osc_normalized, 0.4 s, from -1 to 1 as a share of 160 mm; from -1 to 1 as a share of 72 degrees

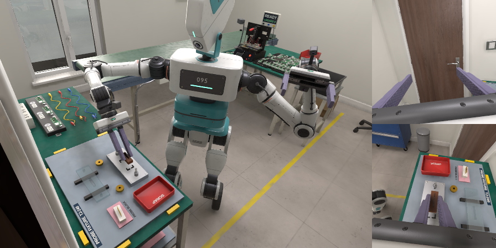R 480 -225 87, 35 51 -79, 82 -57 0, 21. L 371 363 406, 98 -20 -7, -19 -98 2, 128. Base. Camera 1069 112 716, -80 -15 -58, -23 97 7

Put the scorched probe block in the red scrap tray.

[0.275, 0.413, 0.088, 0.000, 0.003, 0.026, 0.81, 0.000, 0.000, 0.000, 0.000, 0.000, 0.000, -1.00, 0.000, 0.000, 0.000]
